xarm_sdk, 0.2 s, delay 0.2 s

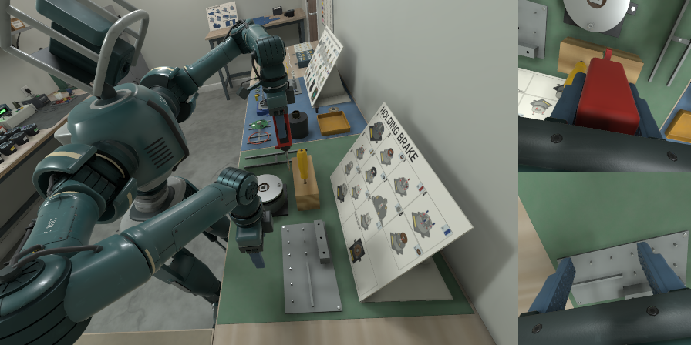R 375 -210 123, 0 1 -100, -11 99 1, 70. L 421 91 255, -1 0 -100, -15 99 0, 42. Base. Camera 526 -527 637, -24 73 -64, 97 14 -20
right.set_servo_cartesian([374.9, -210.3, 122.8, 179.2, 0.1, -173.5])
right.set_gripper_position(543)
left.set_servo_cartesian([420.9, 90.7, 254.5, -179.9, -0.6, -171.6])
left.set_gripper_position(324)
base.move(0.0, 0.0, 0.0)

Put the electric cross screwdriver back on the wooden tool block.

right.set_servo_cartesian([374.7, -210.4, 122.5, 179.2, 0.0, -173.5])
left.set_servo_cartesian([457.1, 134.8, 246.1, -179.8, -0.7, -172.9])
left.set_gripper_position(247)
